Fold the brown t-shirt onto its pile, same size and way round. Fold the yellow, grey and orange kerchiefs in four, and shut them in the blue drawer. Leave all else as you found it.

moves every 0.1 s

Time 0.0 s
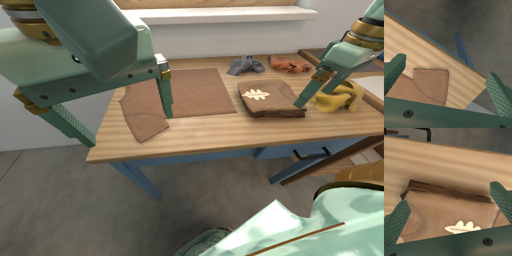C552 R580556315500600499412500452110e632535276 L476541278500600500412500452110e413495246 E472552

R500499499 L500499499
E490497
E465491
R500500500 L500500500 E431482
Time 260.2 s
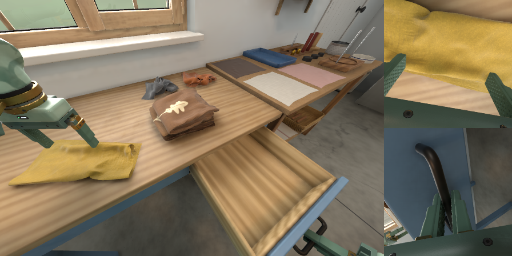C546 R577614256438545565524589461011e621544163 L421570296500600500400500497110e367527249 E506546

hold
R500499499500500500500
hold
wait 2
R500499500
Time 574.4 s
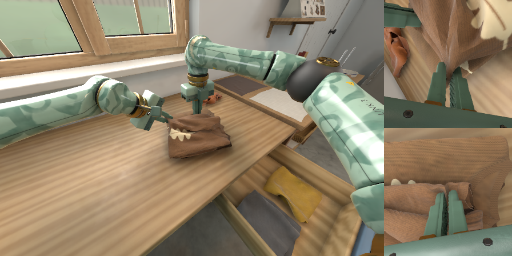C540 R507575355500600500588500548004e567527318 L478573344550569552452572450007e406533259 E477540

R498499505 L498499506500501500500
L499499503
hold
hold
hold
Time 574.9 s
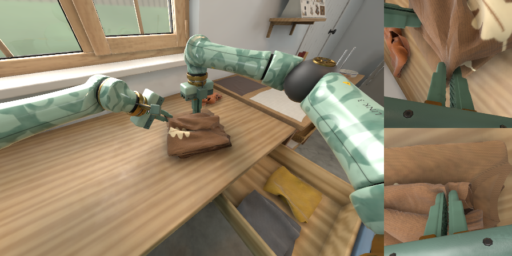C540 R506575357500600500589500547004e566527318 L478573345550570551451572450007e407534259 E477540

hold
R501499501 L500499501
R500499503501501501500 L500499503
R500499506501502501500 L499499506500501500500
R500498508500502500500 L498499508500502500500
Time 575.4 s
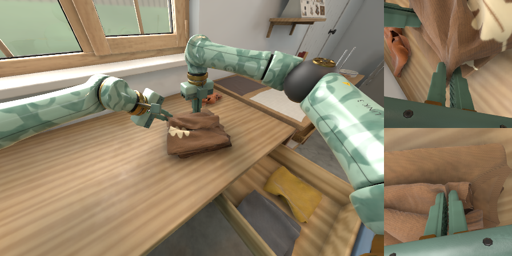C540 R506575358500600500589500545004e566527318 L478573346550570551451572450007e408534260 E477540

R500498509500503500500 L498499509500503500500
R499499509500503500500 L499500510501503500500
R500499510501503500500 L499500511501502500500
R500499510501503500500 L498499511500502500500
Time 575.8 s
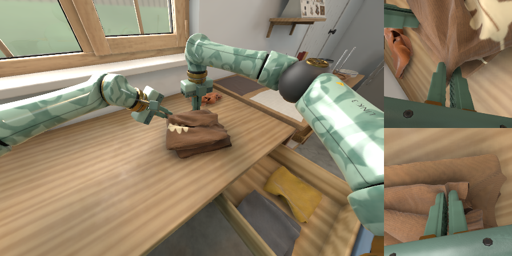C540 R506575362500600500591500542004e563527319 L477573350552570549449572452007e411536262 E477540

R499499509501503500500 L498499511500502500500
R499500509500503500500 L498500511501502500500
R499501509 L499501511501502500500
R499502509501502500500 L498502510
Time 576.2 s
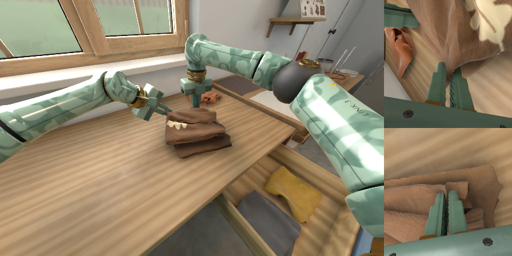C540 R506575366500600500592500538004e559528319 L476574356554570548448572454007e416537264 E477540

R499503508501502500500 L499503509500501500500
R499503506 L499503508500501499500
R499502504500501500500 L499503506
R500501503 L499502504501501500500
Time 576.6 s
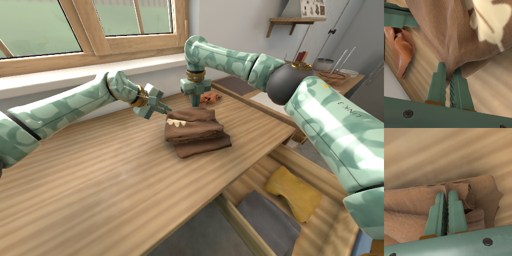C540 R506577369500600500593500536004e556529319 L475575359555569547447572455007e420539266 E477540

R500500501
L500499500
hold
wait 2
R501500500 L501499500500500500500
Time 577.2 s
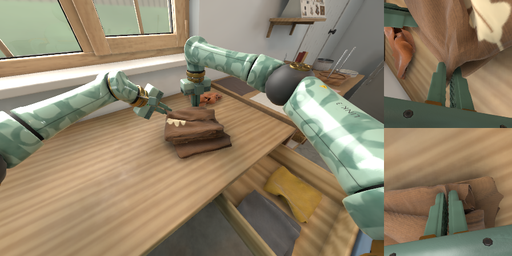C540 R505577370500600500593500536004e556529319 L475576360555569547447572455007e420540266 E477540

R502500501500501500500 L502499501
R503500501 L504499501
R504501501 L505499501
R505501501 L505499501
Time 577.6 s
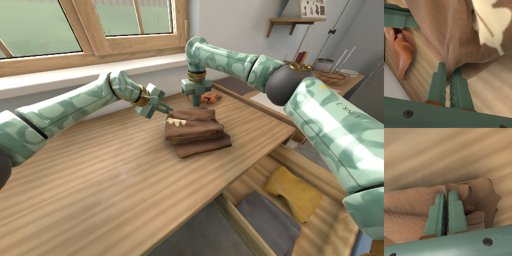C540 R507578370500600500594500535004e556530319 L476576361555569547447572455007e422539267 E477540

R505501501 L505500501
R504501501 L504500501
R503500501
R502500500 L501499500
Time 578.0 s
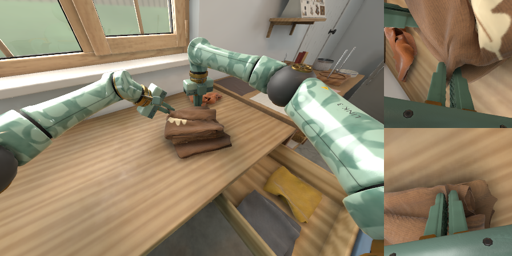C540 R508578371500600500594500535004e557530319 L478576361555569547447572455007e424540268 E477540

hold
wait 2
R500499499500500500505
hold
hold
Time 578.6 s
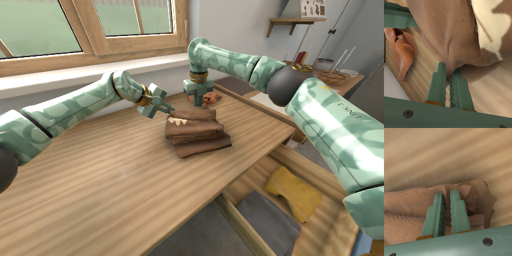C540 R508578371500600500594500535009e557530319 L478576361555569547447572455007e424540268 E477540

R500499500500500501497
R500500500
R500501499500500500505
R500501499500500500511
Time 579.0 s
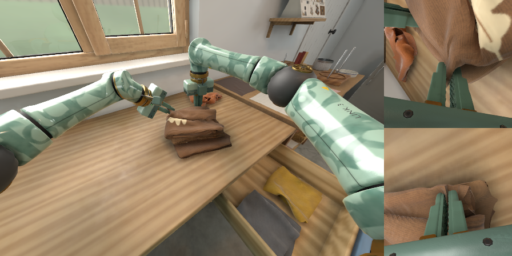C540 R508578371499600500594501535006e558530319 L478576361555569547447572455007e424540268 E477540

R501501500
R503501500500500500507
R504501501
R505501501500500500507
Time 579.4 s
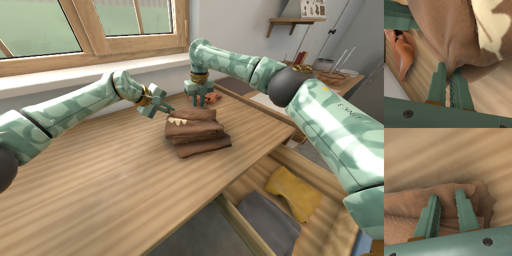C540 R509579371499600500594501535022e558531319 L478576361555569547447572455007e424540268 E477540

R505500501
R504500501500500500507
R504500501
R505500501
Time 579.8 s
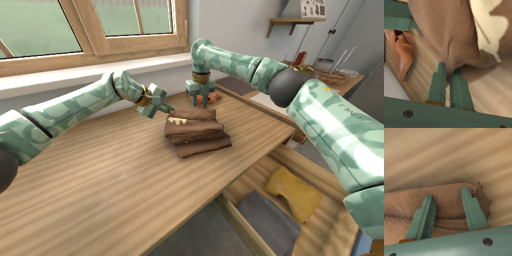C540 R511579372499600500594501535036e559531319 L478576361555569547447572455007e424540268 E477540

R504500501
hold
hold
hold
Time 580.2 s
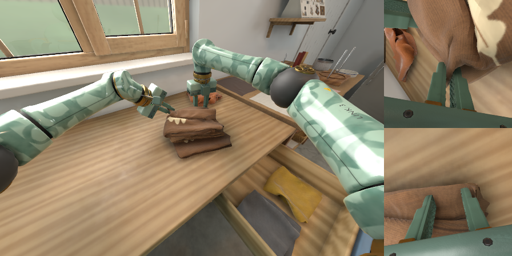C540 R511579372499600500594501535036e560531319 L478576361555569547447572455007e424540268 E477540

hold
hold
R500497499
R500494499
R500490500501500499500
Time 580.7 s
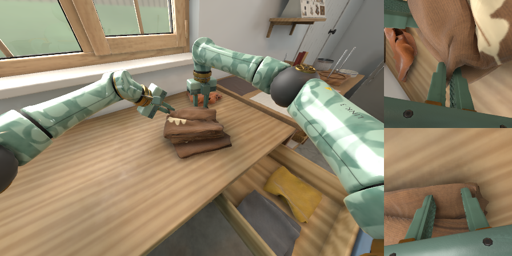C540 R511578372499600500594501535036e559531319 L478576361555569547447572455007e424540268 E477540

R500486500
R500483499500497500500
R501481499500494500500
R502482499500491500500
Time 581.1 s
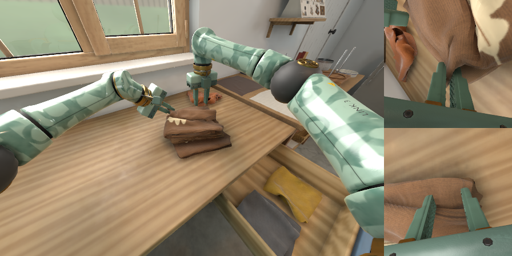C540 R512571372500600500592500540036e558528319 L478576361555569547447572455007e424540268 E477540

R503482498500489500500 L501499499499500500500
R504482498500488500500
R506483498500487500504
R506485498500488499500
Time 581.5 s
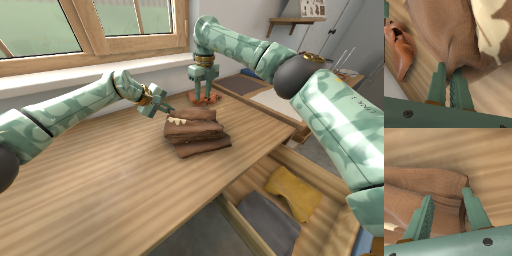C540 R513564372500600500583500556040e559525318 L478576361555570546447571454007e424539268 E477540

R506487498500490499500
R504489498500492500500
R504492499500495500500
R502496499500497500500
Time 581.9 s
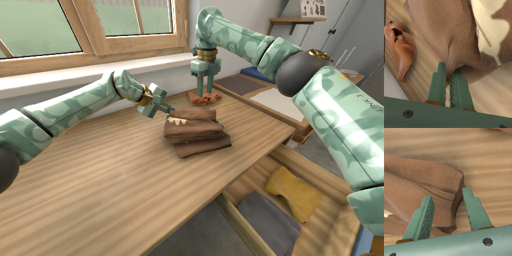C540 R515560371500600500577499564040e559523318 L478576361555570546447571454007e424539268 E477540

hold
hold
hold
L500499499501500500519
hold
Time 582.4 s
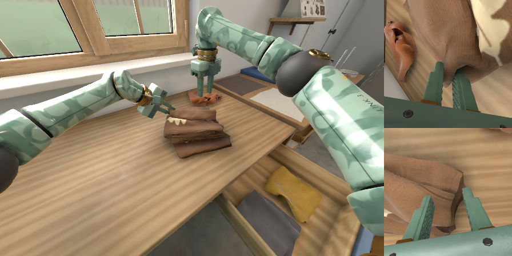C540 R515560371500600500576500565040e559523318 L478576361555570546447572455025e424539268 E477540

hold
hold
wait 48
R500499500500501500500 L498498498
R499499500500501500505 L495496496
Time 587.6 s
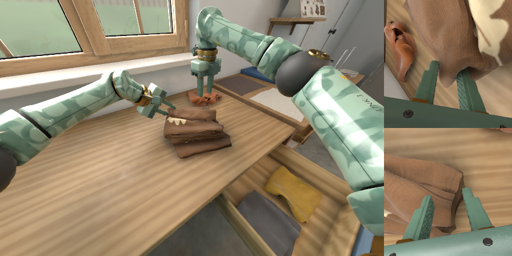C540 R515560371500600500577500564040e559523318 L478576361555570546447572455026e423539267 E477540

R498499501500502500500 L492493494499500500500
R497498501500502501506 L490491491
R496498502500503501500 L487490489
R495499503501504501508 L486489488
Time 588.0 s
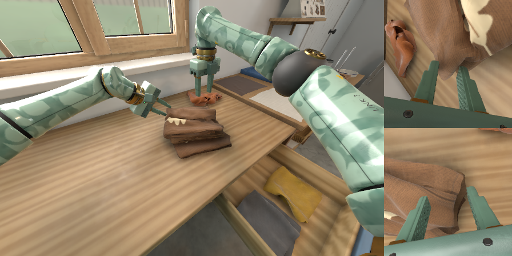C540 R514560372499600500579500561059e557523318 L473572357555570546447571454026e418537265 E477540

R493499505501505501500 L486489487500499500500
R492499506502506501507 L486489486500498501506
R490500506502507501500 L487490485500498500500
R489500507503507502509 L488490484500498500500
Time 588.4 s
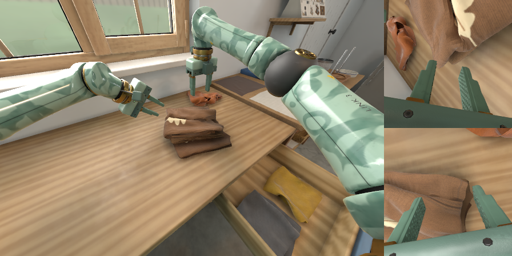C540 R510560375498600502584500554075e552523317 L467568351553570548448572453032e409535261 E477540

R488500507503506502500 L489491482500498500500
R488500507502506502507 L489491481500497500505
R487501506502507502500 L490490482
R487501506503507502508 L491490482500498500500
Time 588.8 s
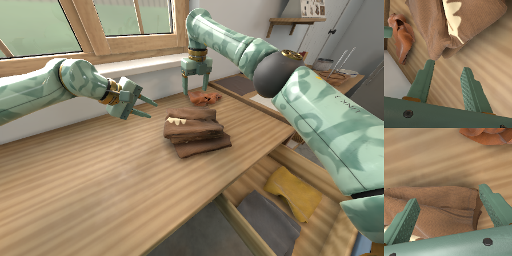C540 R505561378496600505589501546082e546523316 L463565345552570550450572452037e401532255 E477540

R489500505503507502500 L492490482500498500500
R490500504502507502504 L492490481500497500505
R491501503502505501500 L493489481
R492502503502504501500 L493490482
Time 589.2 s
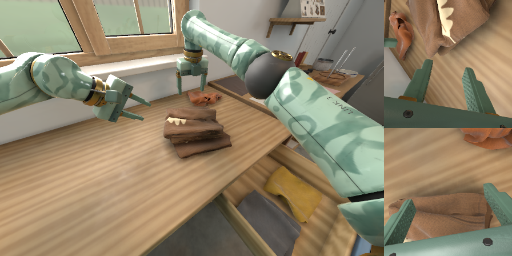C540 R501562380494599509593502538094e541523315 L460560336550570552452572450042e394529248 E477540

R493503502501503501500 L494489482
R493503501501503500506 L495489481
R493504501501503500500 L495489481
R493504501501503500500 L495489481500501501505
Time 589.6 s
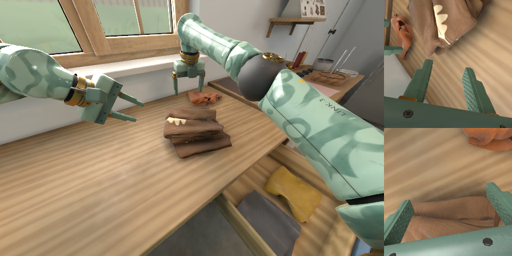C540 R498563381494599510594502534100e536524314 L457556330550570552452572450042e390527243 E477540

R493505501501503500500 L497489481
R493506501501503500507 L498489480
R494506500501503501500 L497488480
R494506499501503501500 L498488480
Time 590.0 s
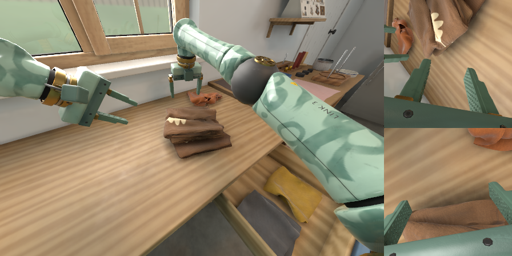C540 R495566381494599512596502529107e533526313 L456551321550570551451572450047e386524237 E477540

R496505499502503500500 L499489482
R496505499501502500503 L500491484500500500503
R498504499501502500500 L500493488
R499503498 L500495492
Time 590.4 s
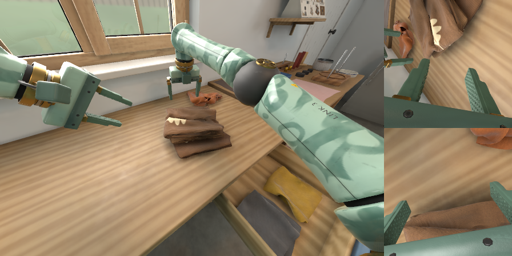C540 R493568381495599513597501526110e535527314 L456548315550570552451572450050e384523232 E477540

R500501499 L501497495
hold
hold
R500499499
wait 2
